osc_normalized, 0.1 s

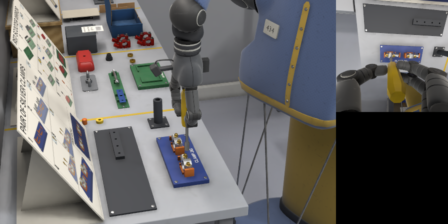R 585 95 163, -3 -5 -100, -43 -90 6, 18, tips 0 -21 158, 15 19 160, -15 20 160. Base. Camera 1287 977 813, -52 -70 -49, -80 60 -2

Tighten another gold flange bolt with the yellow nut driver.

[-0.010, -0.017, 0.000, 0.003, -0.007, 0.304, 0.95, 0.000, 0.000, 0.000, 0.000, 0.000, 0.000, 0.000, 0.000, 0.000, 0.000, 0.000, 0.000]
